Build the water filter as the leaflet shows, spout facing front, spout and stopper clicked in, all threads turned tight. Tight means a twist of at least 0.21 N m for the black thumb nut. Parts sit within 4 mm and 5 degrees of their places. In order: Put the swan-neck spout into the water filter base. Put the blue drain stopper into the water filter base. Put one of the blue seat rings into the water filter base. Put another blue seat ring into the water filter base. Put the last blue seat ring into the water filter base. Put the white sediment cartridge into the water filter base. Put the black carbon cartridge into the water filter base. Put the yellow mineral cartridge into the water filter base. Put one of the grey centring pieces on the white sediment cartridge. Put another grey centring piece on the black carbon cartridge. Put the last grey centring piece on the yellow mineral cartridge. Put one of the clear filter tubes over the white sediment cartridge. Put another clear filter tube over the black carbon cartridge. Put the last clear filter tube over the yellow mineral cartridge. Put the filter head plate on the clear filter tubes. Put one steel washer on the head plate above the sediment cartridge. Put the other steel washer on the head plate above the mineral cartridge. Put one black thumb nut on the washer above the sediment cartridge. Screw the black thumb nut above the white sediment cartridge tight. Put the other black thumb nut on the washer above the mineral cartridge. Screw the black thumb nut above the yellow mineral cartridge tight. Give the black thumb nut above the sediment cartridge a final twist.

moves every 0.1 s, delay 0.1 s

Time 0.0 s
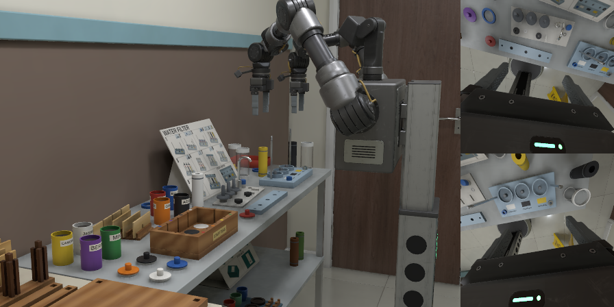C509 R576553855500600500536500593110e637471843 L531545761500600500536500593110e554459696

hold
R500497500 L500497500
R500491500e500491500 L500491500e500491500
R500482499e500482500 L500482499e500482500
R500475499e500477499 L500475499e501477499
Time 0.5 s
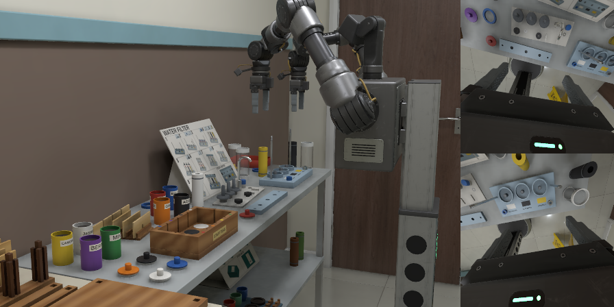C509 R576550855500600500536500593110e637470842 L531542761500600500536500593110e554458696

R501473499e500477498 L501474499e502478499
R500477499e500479499 L500478500e501479500
R500480500e500479500 L500480500e500480500
R500481500e500480500 L500481500e499480500
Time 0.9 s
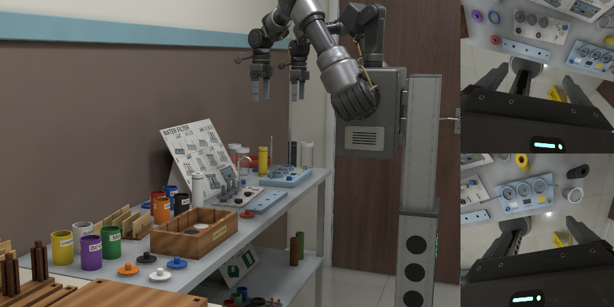C509 R576539855500600500536500593110e637460842 L531532761500600500536500593110e555449695

R500483500e500482502 L500483500e498481501
R500490500e499487503 L500490500e497486501
hold
hold
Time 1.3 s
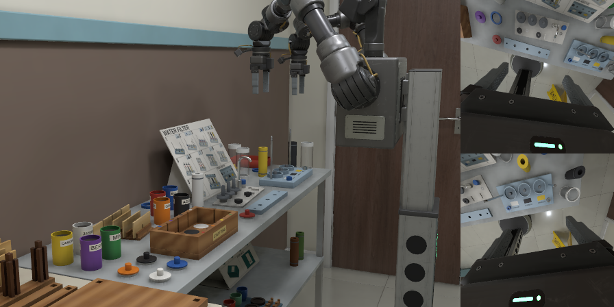C509 R576534855500600500536500593110e637453843 L531526761500600500536500593110e554441696

hold
hold
R500499499
R499498501500500501500
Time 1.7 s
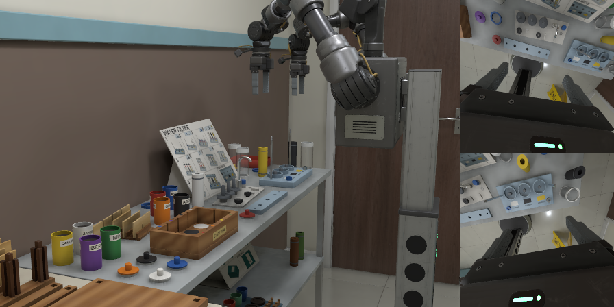C509 R576534855500600500536500593110e637453843 L531527761500600500536500593110e554441696

R495495507501500505500
R489489518502501510500
R484481531504503517500
R482473545506504523500e531519513
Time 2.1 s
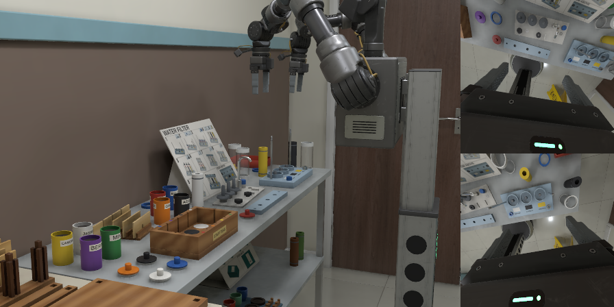C509 R572531861490599502537502593110e640454843 L531526761500600500536500593110e554441696

R483465557508506527500e536527516
R488458571509508531500e539534517
R497454581511511533500e540541517
R509454591512516534500e538550518
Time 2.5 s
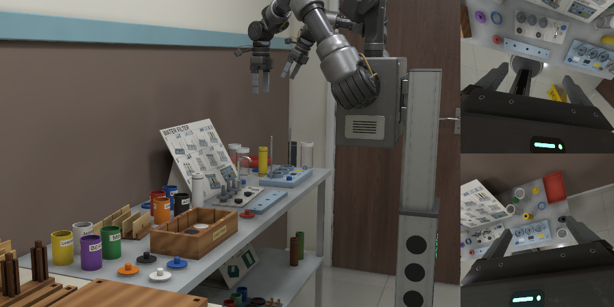C509 R566515887451586515543508590110e654464850 L531526761500600500536500593110e554441696

R522461596511519533500e532556518
R535473599509522530500e523562518
R544491596506525526500
R546511589503526522500
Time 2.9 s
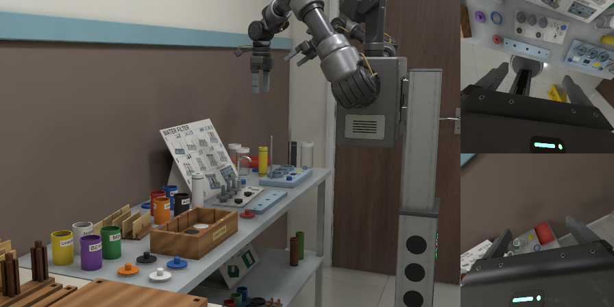C509 R577501927427554543561521577110e667486857 L531526761500600500536500593110e554441696

R543529579499526519500
R536544566496524514500
R525555553493521510500
R515558540491518507500e476542506
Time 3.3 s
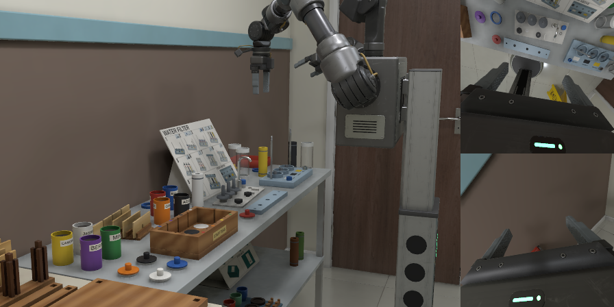C509 R594515958435539566576540551110e665511862 L531526761500600500536500593110e554441696

R506555527491514504500e474537504
R499548516492510503500e477529503
R497537509493507501500e481518502
R497523504495504500500
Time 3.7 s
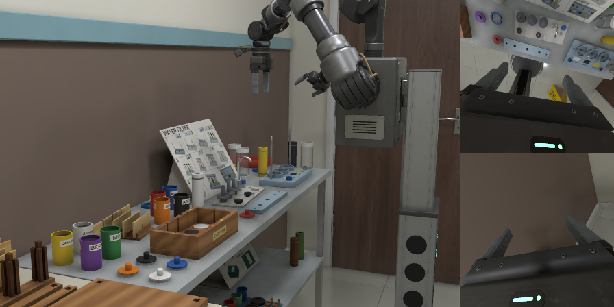C509 R596537969445544571580551531110e655526864 L531526762500600500536500593110e554441696

R497511501498502500500
hold
hold
hold
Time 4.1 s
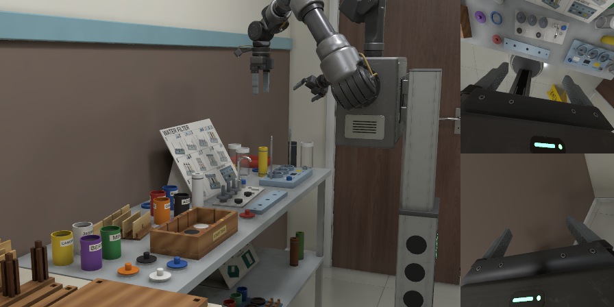C509 R596542970447546571581551528110e652529865 L531526761500600500536500593110e554441696

hold
R500499500
hold
R497494502502500503500
R492483508505501508500e492505501
R487468515509503514500e482510502
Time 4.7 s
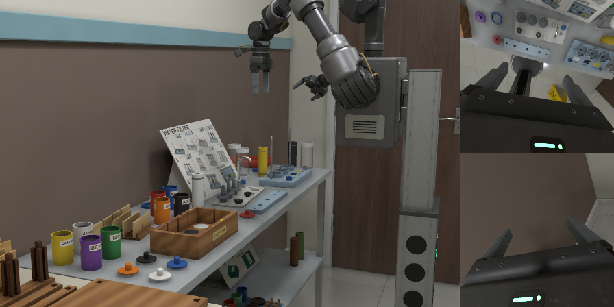C509 R595540971445543572580553529110e652529865 L531526761500600500536500593110e554441696

R487455522512506520500e476514499
R492449526514509525500e468515500
R501450529514514528500e460515499
R510461530511519530500e452513496
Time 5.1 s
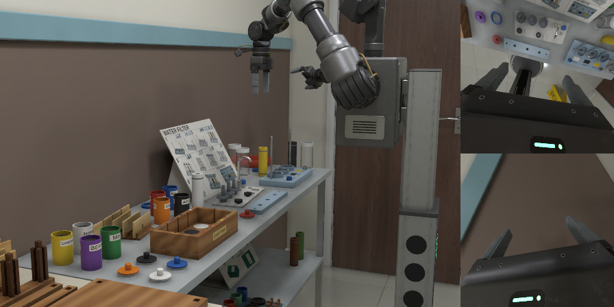C509 R591521980444512582563571532110e642533865 L531526761500600500536500593110e554441696

R514482527504523529500e445509494
R509508521496523526500e441503491
R495531512488521523500e439497489
R476546502482517518500e442490485
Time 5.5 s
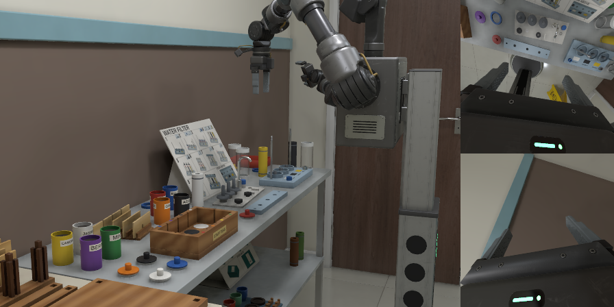C509 R595517991472494596538591517110e620536863 L531526761500600500536500593110e554441696

R459552491479511513500e446485485
R449548482479506509500e454484485
R449538478482502506500e463484487
R459526481486499504500e477487490
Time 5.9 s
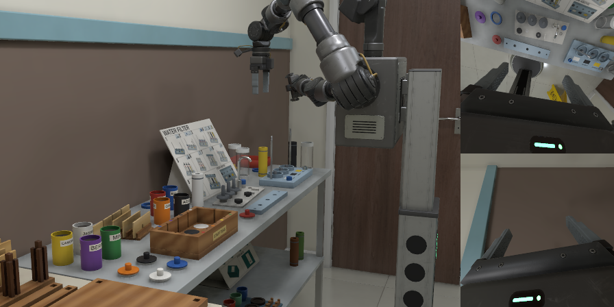C509 R577537987484518597522597486110e599531857 L531526761500600500536500593110e554441696

R476513488492499502500e487490495
R492505495497500501500
hold
hold
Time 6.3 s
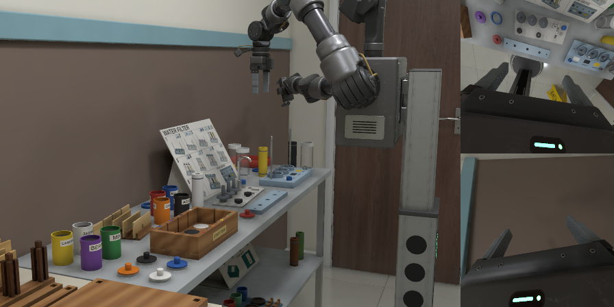C509 R568542982482527595519595477110e591527854 L531526761500600500536500593110e554441696

hold
hold
hold
R501498500
R501498500
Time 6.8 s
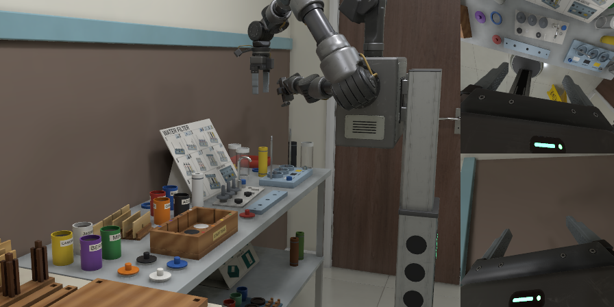C509 R568542982482527595519595477110e591527854 L531526761500600500536500593110e554441696

hold
hold
R500499499
R501496499500502502500
R505489498499506507500
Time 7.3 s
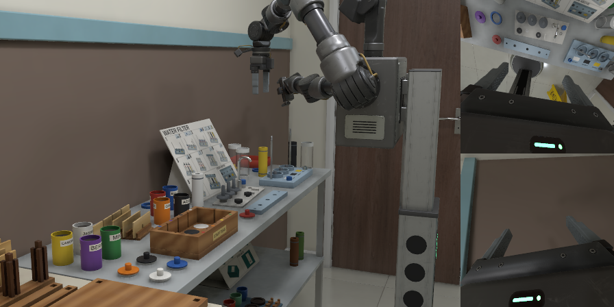C509 R568542982482527595519595477110e591527854 L531526761500600500536500593110e554441696

R512481496498512514500
R517478491497518521500e480480491
R520482483494523526500e474471486
R520493472489527530500e471463480
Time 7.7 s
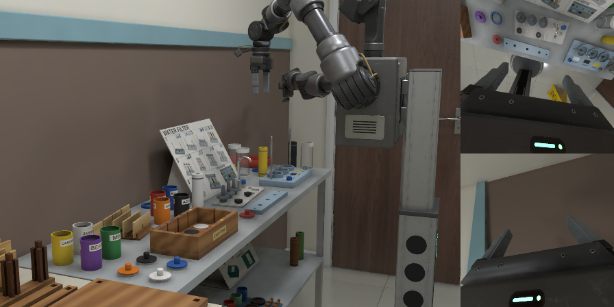C509 R573535981492527596496596473110e586522852 L531526762500600500536500593110e554441696

R515509457482529532500e471455476
R502525440475528532500e473449472
R484536420469525529500e475445467
R466539401464520525500e479442462
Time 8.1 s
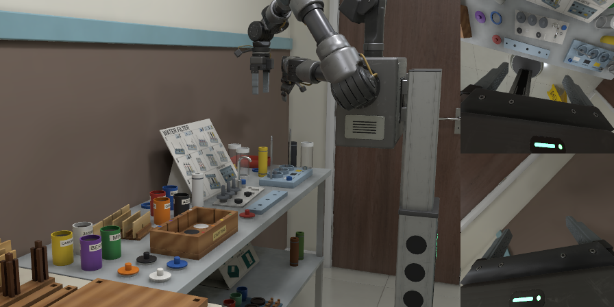C509 R579538964512551585443574464110e574505841 L531527761500600500536500593110e554441696

R451536385461514520500e485442460
R445525375461508515500e492443460
R447512373463503510500e498446461
R455501379466498506500e502454464
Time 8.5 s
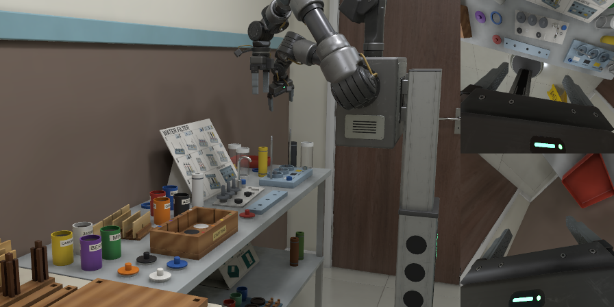C509 R561553918506589545417529452110e566481824 L531526761500600500536500593110e554441696

R467494396472495502500e505464471
R478492416478494500500e506472476
R487492442485495500500e505481485
R494495470492497500500e504490494
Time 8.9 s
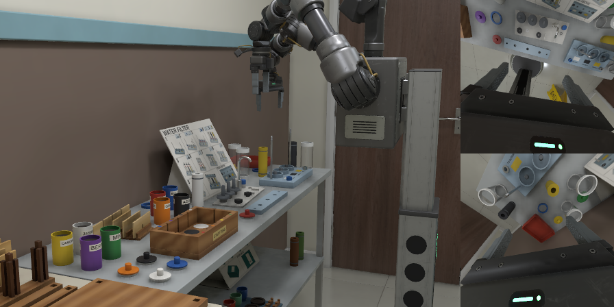C509 R546552873500600507419504442110e567465809 L531526761500600500536500593110e554441696

R498499490
hold
R500500500499500500500
hold
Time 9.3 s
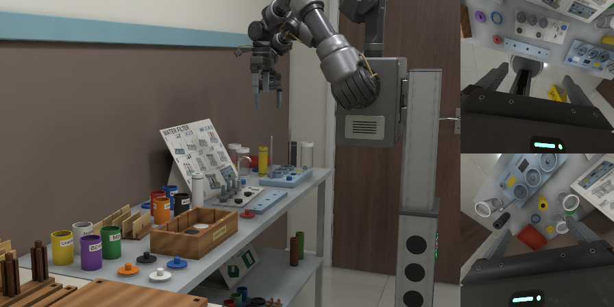C509 R545550866500600501420500439110e567462807 L531526761500600500536500593110e554441696

hold
Le492503499
Le485506499
Le483508500
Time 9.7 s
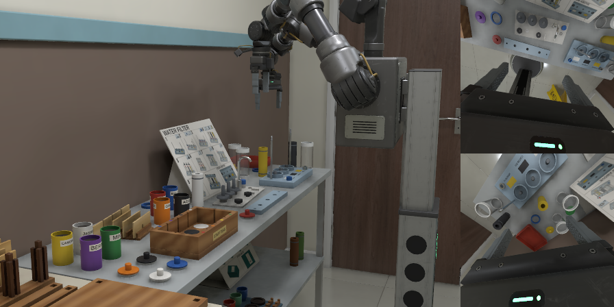C509 R545550866500600500420500439110e567462808 L531526761500600500536500593110e553441696

Le484510500
Le485511501
Le487510502
hold
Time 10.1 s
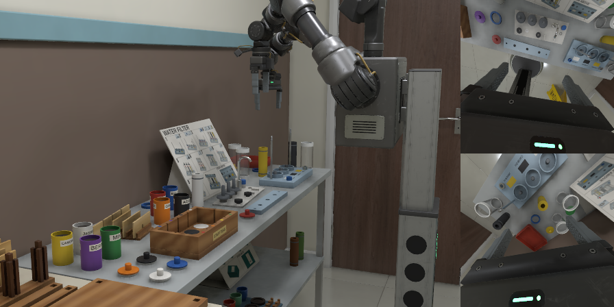C509 R544550866500600500420500439110e567462808 L531526761500600500536500593110e546445696

hold
hold
B499500502
B495500510
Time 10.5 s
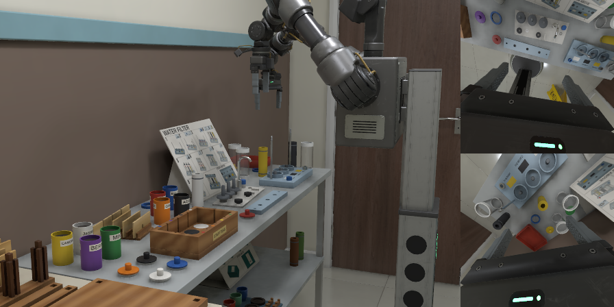C509 R544550866500600500420500439110e567462808 L531526761500600500536500593110e544447696

B488500523
R500499498 L501499497 B481499538
R501497496 B475499550
L502498495 B470498559
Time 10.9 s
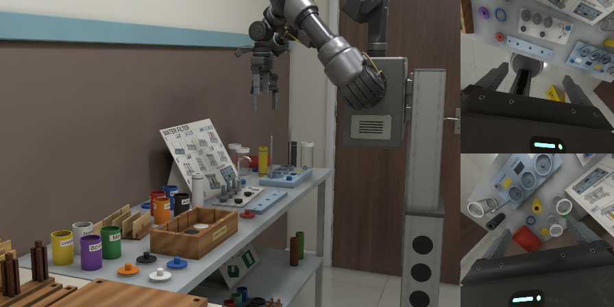C509 R538551859500600499424500434110e565462802 L531527754500600499530501595110e549447689

R501498497 L501499497 B466498567
R500500499 B463498572
B462498573
L501500501 B461497575
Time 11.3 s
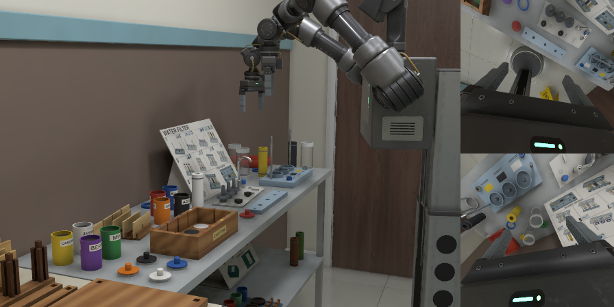C509 R524550833500600500439500421110e561462784 L538526729500600500511500599110e567447670

R501499500 B463497573
B466498566
B470498556
R499501503 B475499547
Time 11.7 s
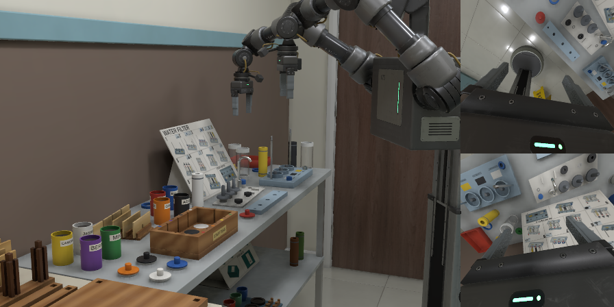C509 R514550803500600500457500410110e561462763 L551526704500600500489500599110e592447652

B481499536
R499502503 L498501503 B488500522
B495500510
R499501502 L498501501
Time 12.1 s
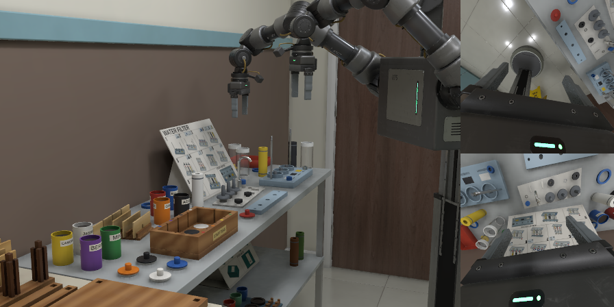C509 R512550787500600500468500405110e564462752 L560526693500600500478500597110e606447646

hold
hold
L501499500
hold
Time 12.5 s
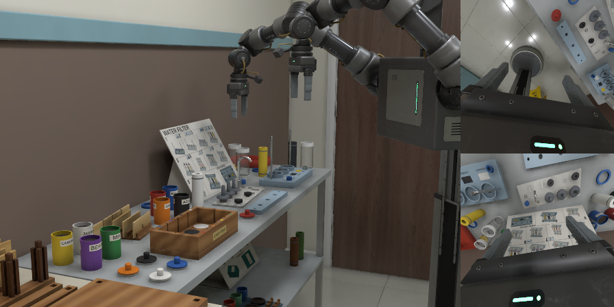C509 R512551788500600500468500405110e564462752 L559527693500600500477500597110e607447646

hold
hold
hold
R500507500500500500460 L503500486500497500500
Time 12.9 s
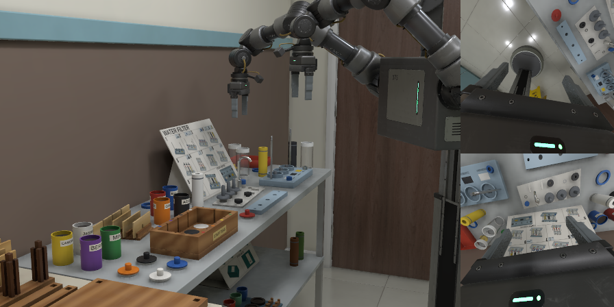C509 R512550787500600500468500405110e564462752 L559526693500600500477500597110e607447646

R501514500500500500460 L507500472500494500500
R501524498500500500460 L509500464500493500500
R500534497500500500460 L508500464500493500500
R500543498500500500460 L508500466500493500500
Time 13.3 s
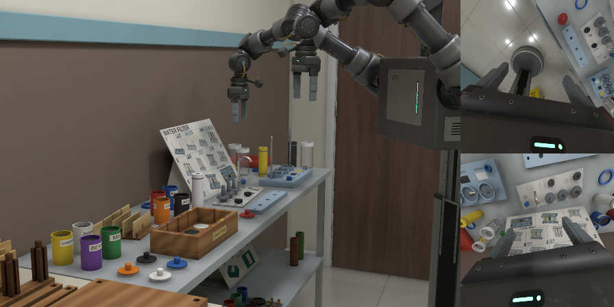C509 R512556787500600500468500405089e561465751 L561526684500600500471500596110e607445637

R500550501500500500460 L507500467500493500500
R500547501 L508499468500493499500
R500541500 L508499466500493499500
R500529499 L509499466500493500500
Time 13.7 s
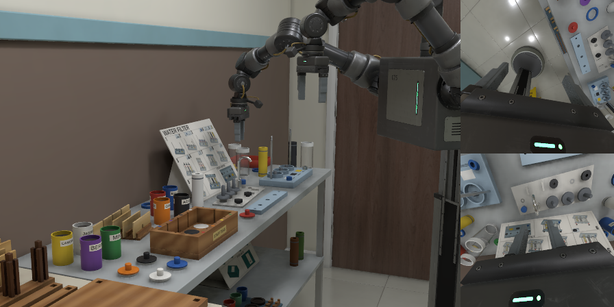C509 R512576787500600499468500405034e555478750 L565526669500600500461500592110e610444622

R501519499 L508500467500494500500
R501509500 L505500479499496500500
hold
hold
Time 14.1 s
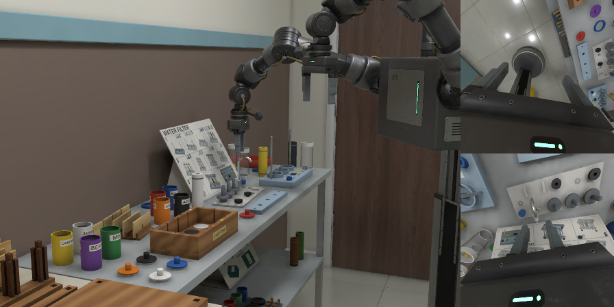C509 R512585787500600500468500405034e553484750 L568527656500600500453500588110e613443612

hold
hold
hold
R500499498 L501500498
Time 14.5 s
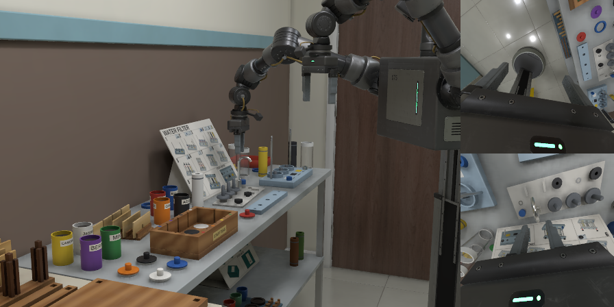C509 R512585787500600499468499405034e553484750 L567526657500600499453501588110e614443612

hold
L500499500
R500500500 L500499500
hold
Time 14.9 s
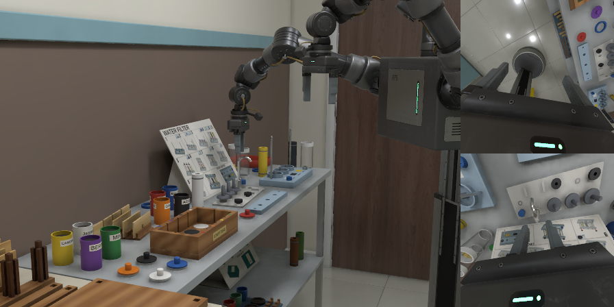C509 R512585787500600500468500405034e553484750 L568526656500600500453500588110e614443612

hold
R501505499
R501512500501501500500
R500521500
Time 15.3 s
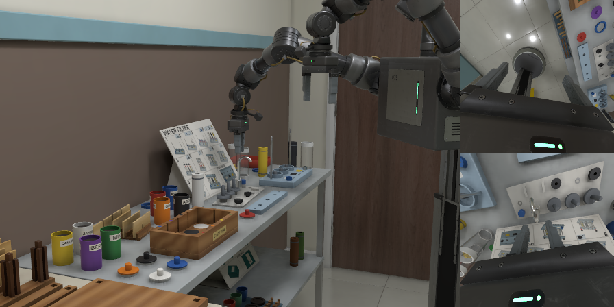C509 R512586786500600500468500405034e552485750 L568526656500600500453500588110e614443612

R500527500500501500500e493524498
R500532500
R500533500
R500526500
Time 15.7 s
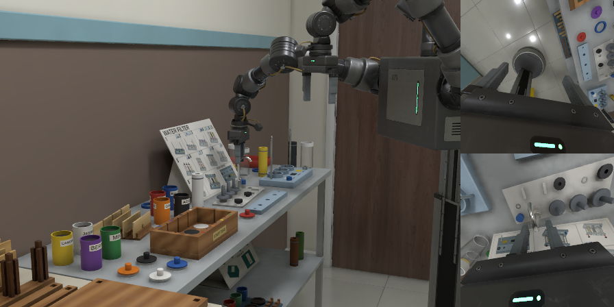C509 R512597786500600500467500406034e550494749 L568526656500600500453500588110e614443612

R501519500e497518499 L501500500
R500510500e498514497
Re499510496
R500500500
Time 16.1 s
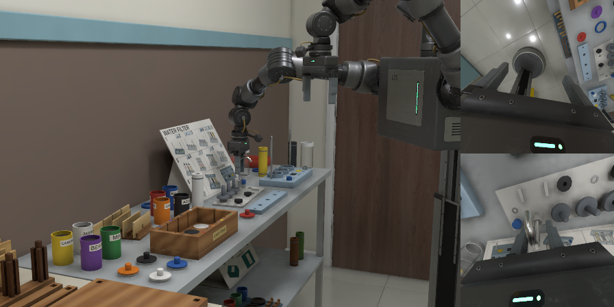C509 R512606787500600500467500406034e548502749 L568526656500600499453500588110e614443612

hold
hold
R500500500500500500466
hold
hold
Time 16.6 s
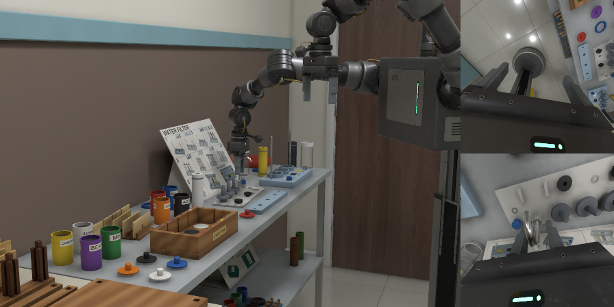C509 R512606787500600500467500406034e548503748 L568526656500600500453500588110e614443612

hold
hold
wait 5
R500500501
hold
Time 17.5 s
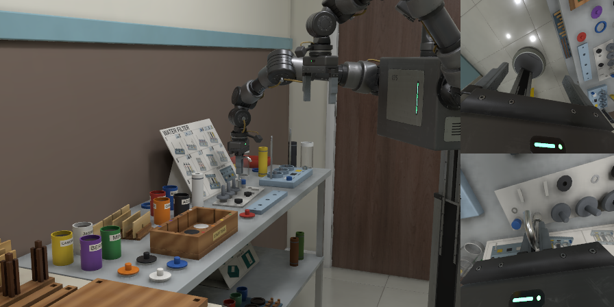C509 R512606787500600500467500406009e548503748 L568526656500600500453500588110e614443612

hold
hold
R501493500
R501485500
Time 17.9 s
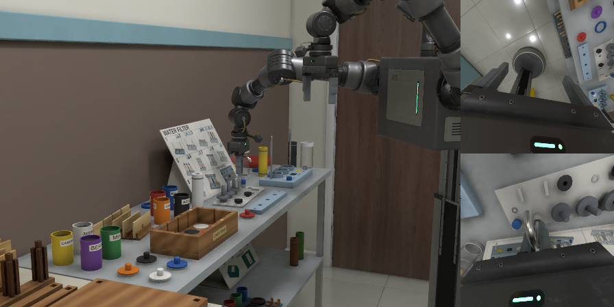C509 R512606787500600500467500406009e548503749 L568526656500600500453500588110e614443612

R500474500
R500464500
R500454500
R501449500
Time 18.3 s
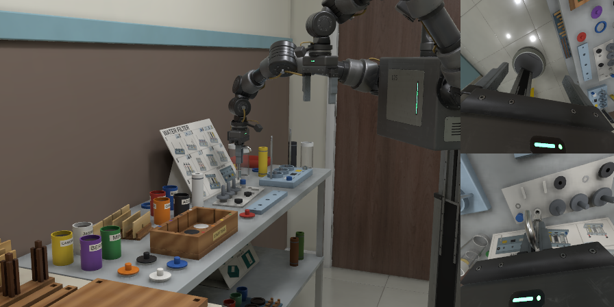C509 R512593787500600500467500406009e550496747 L568526656500600500453500588110e614443612

R500446499
R501446500
R506447506
R512451513
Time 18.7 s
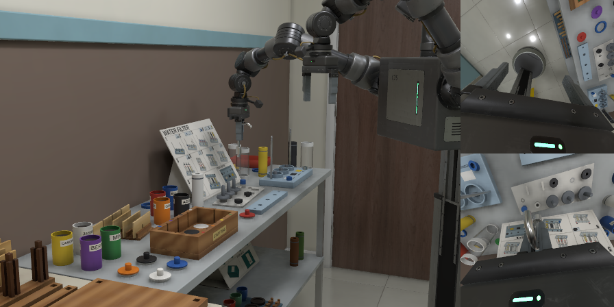C509 R512570787500600500467500406009e554481746 L568526656500600500453500588110e614443612

R520459522e514470510
R528469530500501499500e512475513
R534479535
R536486538500501500500
